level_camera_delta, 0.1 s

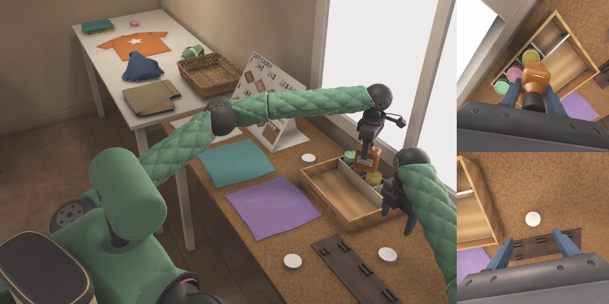R 443 904 881, 0 100 0, 44 0 -90, 79. L 437 881 1187, 0 100 0, -57 0 -82, 46. Base. Camera 1057, -2 59 81, 100 4 0

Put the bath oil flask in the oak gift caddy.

R500500500 L518499475500518499490 B500500500
